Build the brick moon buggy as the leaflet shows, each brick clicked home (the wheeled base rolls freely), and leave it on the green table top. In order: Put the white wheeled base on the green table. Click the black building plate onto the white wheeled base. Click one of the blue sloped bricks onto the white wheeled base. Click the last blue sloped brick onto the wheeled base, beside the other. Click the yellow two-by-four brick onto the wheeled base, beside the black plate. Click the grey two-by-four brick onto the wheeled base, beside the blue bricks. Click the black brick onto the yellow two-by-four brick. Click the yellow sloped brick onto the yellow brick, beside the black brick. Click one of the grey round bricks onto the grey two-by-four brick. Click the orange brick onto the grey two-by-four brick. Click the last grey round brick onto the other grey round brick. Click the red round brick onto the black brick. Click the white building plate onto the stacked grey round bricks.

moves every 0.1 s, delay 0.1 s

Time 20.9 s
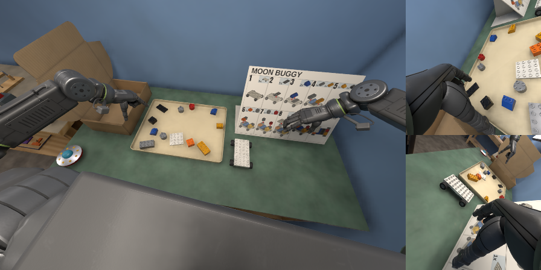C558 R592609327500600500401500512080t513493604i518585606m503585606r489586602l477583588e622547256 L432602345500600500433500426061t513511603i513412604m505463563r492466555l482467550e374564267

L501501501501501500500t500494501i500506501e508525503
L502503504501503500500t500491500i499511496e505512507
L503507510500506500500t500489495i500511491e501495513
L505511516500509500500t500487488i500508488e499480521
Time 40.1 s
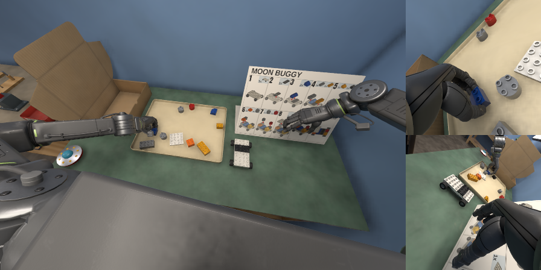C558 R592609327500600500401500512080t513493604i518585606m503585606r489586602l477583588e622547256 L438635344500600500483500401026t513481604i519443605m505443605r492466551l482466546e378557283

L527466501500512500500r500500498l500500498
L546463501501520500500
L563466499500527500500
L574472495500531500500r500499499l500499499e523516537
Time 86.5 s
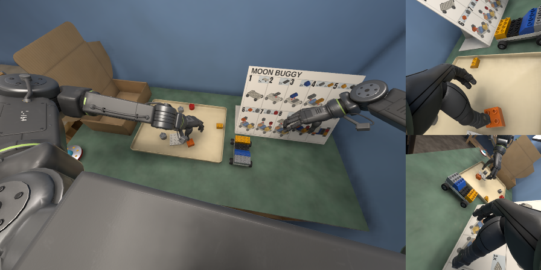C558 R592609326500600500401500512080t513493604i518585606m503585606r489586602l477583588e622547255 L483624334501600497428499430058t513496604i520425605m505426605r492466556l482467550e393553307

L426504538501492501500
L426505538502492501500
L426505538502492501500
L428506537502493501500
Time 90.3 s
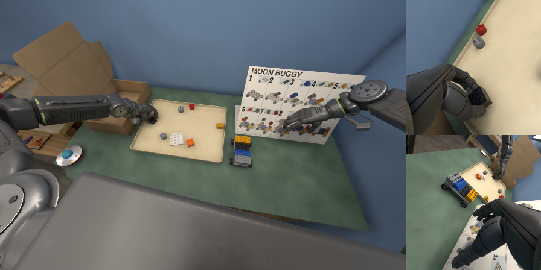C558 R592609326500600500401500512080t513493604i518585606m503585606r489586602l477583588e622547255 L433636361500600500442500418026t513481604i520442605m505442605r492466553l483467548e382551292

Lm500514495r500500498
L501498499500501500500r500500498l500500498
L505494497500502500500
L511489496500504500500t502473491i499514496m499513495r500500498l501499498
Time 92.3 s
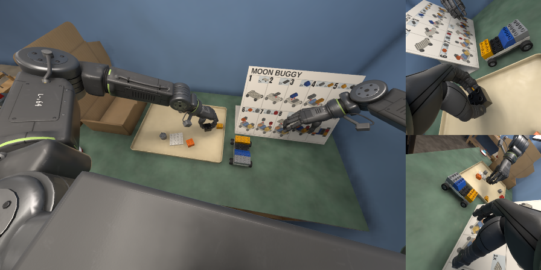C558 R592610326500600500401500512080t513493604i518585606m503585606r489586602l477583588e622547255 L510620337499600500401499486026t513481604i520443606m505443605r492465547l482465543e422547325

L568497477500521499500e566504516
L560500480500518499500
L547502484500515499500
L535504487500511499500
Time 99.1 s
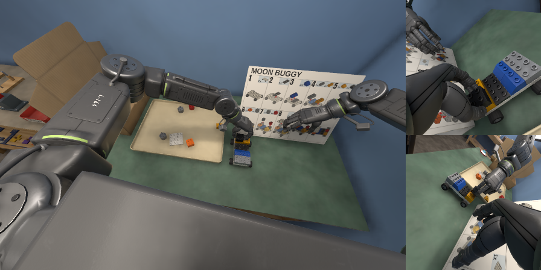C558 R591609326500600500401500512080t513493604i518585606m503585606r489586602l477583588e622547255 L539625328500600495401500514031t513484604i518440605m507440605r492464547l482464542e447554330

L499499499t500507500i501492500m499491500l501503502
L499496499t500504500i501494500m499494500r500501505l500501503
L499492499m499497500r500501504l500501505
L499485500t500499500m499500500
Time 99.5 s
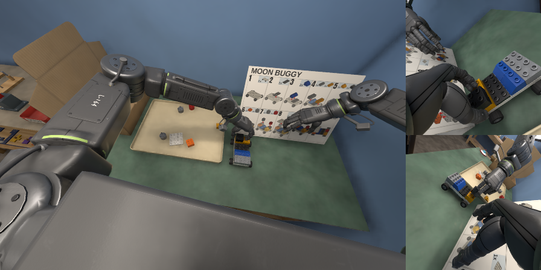C558 R591609326500600500401500512080t513493604i518585606m503585606r489586602l477583588e622547255 L539624328500600495401500514044t513490604i519433605m506433605r492466551l482466546e447554330

L498480500500501501500r500500504
L495480503501508502500r500500504
L491483507501516504500l500500501
L486488512502526505500l500500501
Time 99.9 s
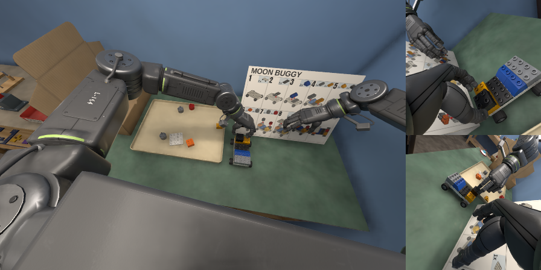C558 R591609326500600500401500512080t513493604i518585606m503585606r489586602l477583588e622547255 L538618329497600496402498521043t513489604i519433605m506433605r492466555l482467548e446552330

L483493516503534507500l501500502
L481497518504539507500e516508499
L479500519506542507500e519505499
L479502518507543507500e522501499
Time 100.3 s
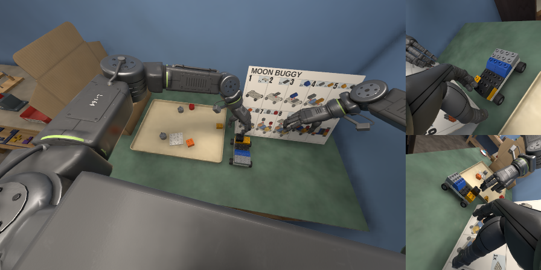C558 R591610326500600500401500512080t513493604i518585606m503585606r489586602l477583588e622547255 L532617335490599503418490556043t513489604i519433605m506433605r492466555l482467550e449554329

L478504519508543506500e522499499
L478506519508543505500e522491499
L477508519509543504500e519486499
L477511519510543503500e518481499
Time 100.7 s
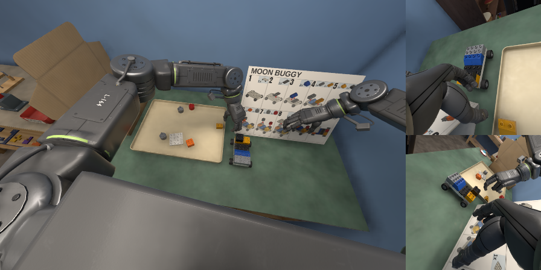C558 R591610326500600500401500512080t513493604i518585606m503585606r489586602l477583588e622547255 L525619342489598517453480586043t513489604i519433605m506433605r492466555l482467550e455553329

L477514519510542502500e515486499
L479517518509537502500e510493498
L482519515507531501500e506501498
L487519510505522500500
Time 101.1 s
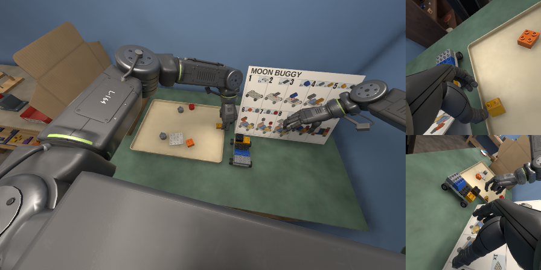C558 R591610326500600500401500512080t513493604i518585606m503585606r489586602l477583588e622547255 L519624348497595530492470595043t513489604i519433605m506433605r492466555l482467550e459549329

L491517506504514500500
L495511502
L497506500
hold
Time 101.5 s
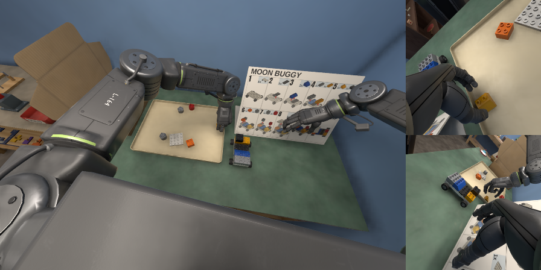C558 R591610326500600500401500512080t513493604i518585606m503585606r489586602l477583588e622547255 L517629350501594533503467594043t513489604i519433605m506433605r492466555l482467550e459552329

hold
hold
L498500500t500497500i500503500m500502500
L498502500499501499500t500495500i500505500m500505500
L498505500t500495500
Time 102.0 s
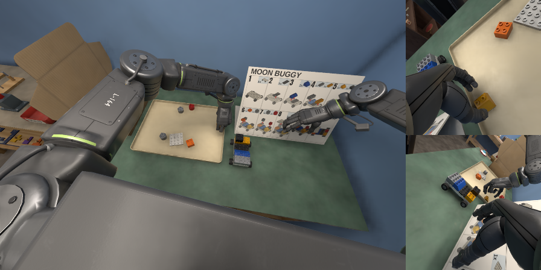C558 R591610326500600500401500512080t513493604i518585606m503585606r489586602l477583588e622547255 L517629350501594533504467594038t513486604i519436605m506435605r492466555l482467550e459552329

L498509499t500496500i500505500m500504500
L499512499t500496500m500504500
L499514499t500496500m500502500
L499512499t501484496i500508498m499507498r500500498l500500498
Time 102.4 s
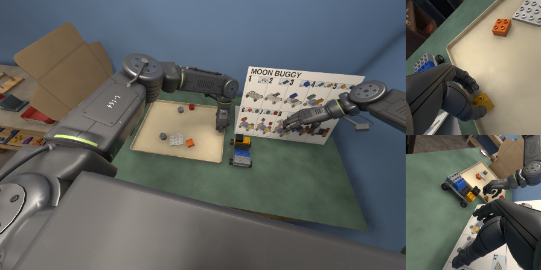C558 R591610326500600500401500512080t513493604i518585606m503585606r489586602l477583588e622547255 L517633350502595532504468595029t513481604i519440605m506440605r492466555l482467550e459554328

L499509499t500499500i500502500m500501500r499500500l500501500
Li500499500r500500501
Lt499507502r500500501l500500501
hold
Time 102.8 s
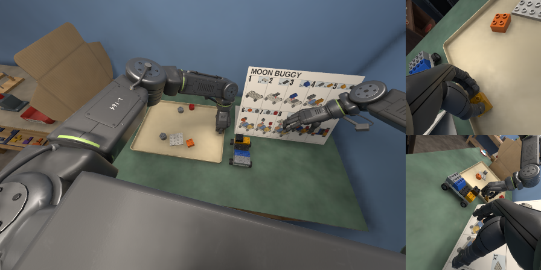C558 R591610326500600500401500512080t513493604i518585606m503585606r489586602l477583588e622547255 L517635350502595532504468595026t513480604i519442605m506441605r492466555l482467550e460556328

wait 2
Lt500494500i500504500m500504500
hold
Lt500494499i500504500m500504500
Lt500495499i500504500m500504500
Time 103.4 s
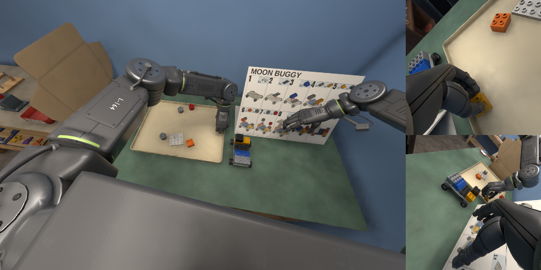C558 R591610326500600500401500512080t513493604i518585606m503585606r489586602l477583588e622547255 L517635350502595532504468595018t513475605i519445605m506445605r492466555l482467550e460556328

Lt500496500i500504500m500504500
Li500504500m500504500
Lt500502500m500505500
Lt500497499i500501500m500501500
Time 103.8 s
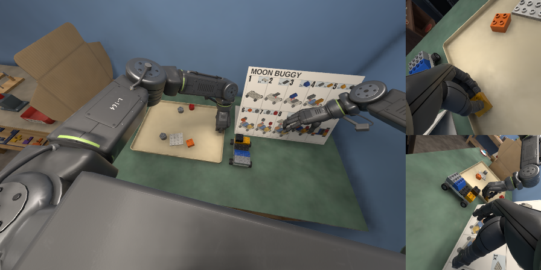C558 R591610326500600500401500512080t513493604i518585606m503585606r489586602l477583588e622547255 L517635350502595532504468595012t513474605i520449605m506449605r492466555l482467550e460556328

Lt501492498i500502499m499502499r500500499l500500499
Lt501490498i500502499m499501499r500500497l500500498
Li500504499m500503499
Lt500491497m500504498l501500498
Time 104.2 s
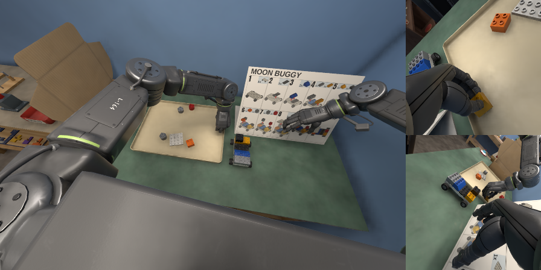C558 R591610326500600500401500512080t513493604i518585606m503585606r489586602l477583588e622547255 L517635350502595532504468595011t513472604i520449605m505449605r492466553l482467549e460556328

Li499505498r500500498l501500498
Lr500500498
Lt501490497i499506498m500504498r500500498l500500498
Lt501489497m500505498r500500498l500500498
hold
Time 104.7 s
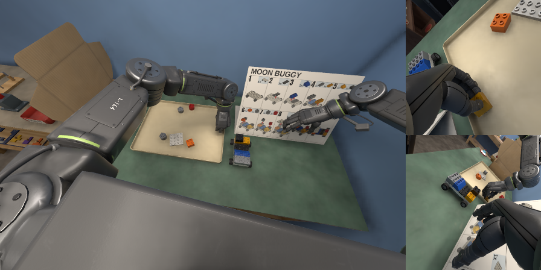C558 R591610326500600500401500512080t513493604i518585606m503585606r489586602l477583588e622547255 L517635350502595532504468595010t512472604i520449605m505449605r492466550l482467546e460556328

L499496499t501488496r500499498l500499498
L499489499
L501478497
L504465494500501500500r499499499l500499499e499477502
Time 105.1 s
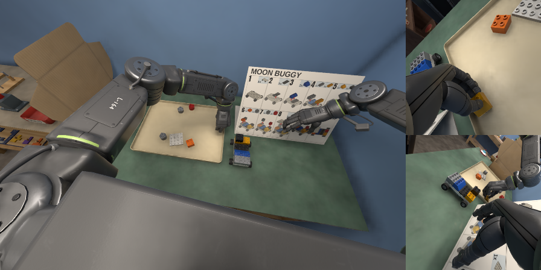C558 R591610326500600500401500512080t513493604i518585606m503585606r489586602l477583588e622547255 L517633350502595532504468595009t512471604i520449605m506449605r492465549l482466544e459555328

L512454488500502500500e504467501
L520447479500503500500e511458498
L531448469500504500500e519462495
L540455460500505500500t502489497r500499499
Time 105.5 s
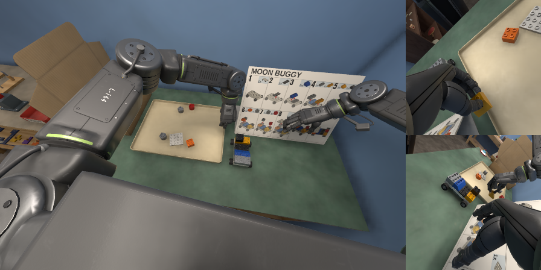C558 R591610326500600500401500512080t513493604i518585606m503585606r489586602l477583588e622547255 L523617345503595533507467594009t512471604i520449605m506449605r491465548l482465543e462542328

L546470454500506500500
L550487451500507500500e541506489
L546505455500506500500e538523489
Re499499502 L536520463500505500500e531537490
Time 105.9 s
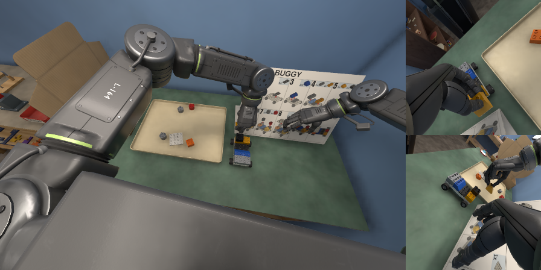C558 R591609326500600500401500512080t513493604i518585606m503585606r489586602l477583588e622547255 L538611330505594532513467594010t513471604i520449605m506449605r491464547l482465543e473541325

L524527475500503499500e521537492
L512526486e512529494
Re500501502 L505518493e507518496
L501510497e503510498
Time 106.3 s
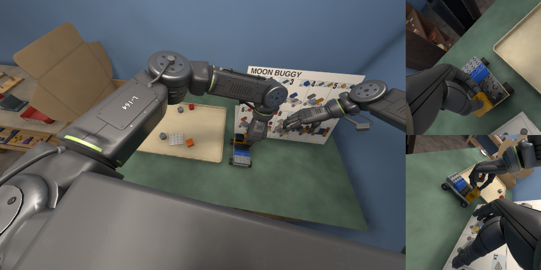C558 R591610326500600500401500512080t513493604i518585606m503585606r489586602l477583588e622547255 L545619324506595532516467593010t513471604i520449605m506449605r491464547l482465543e478551323

hold
hold
hold
hold
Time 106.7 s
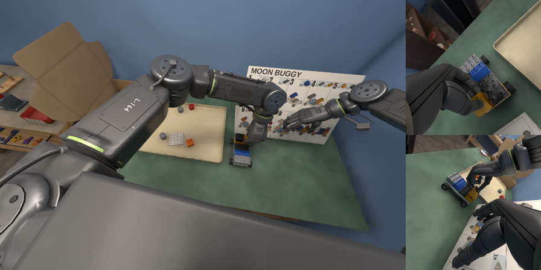C558 R591609326500600500401500512080t513493604i518585606m503585606r489586602l477583588e622547255 L545620324506594532516467593010t513471604i520449605m506449605r491464547l482465543e478552323

L496501500499501500500
L495503500499501501500
L495504500
L497504500
L498504499
